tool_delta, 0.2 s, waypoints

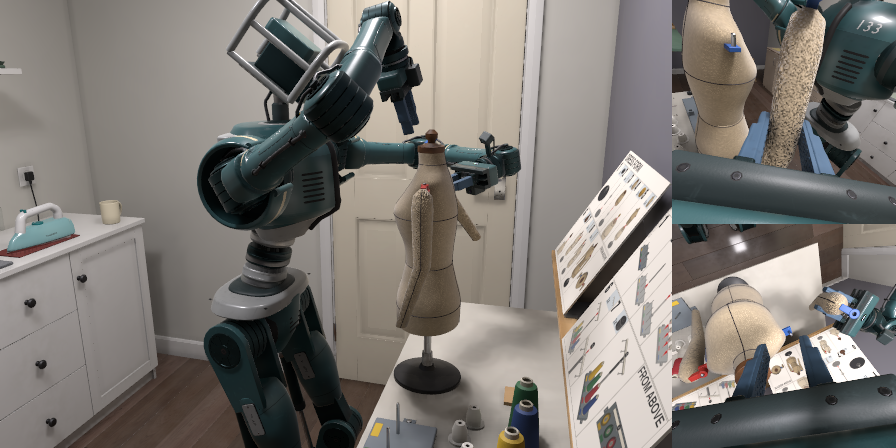R 149 100 1155, 30 93 21, 34 -31 89, 36. L 244 260 1284, -85 20 -50, -50 2 86, 33. Base. Camera 1437, -1 26 97, 100 2 0

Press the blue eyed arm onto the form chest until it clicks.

R501553512498492448500 L499500500500500500491
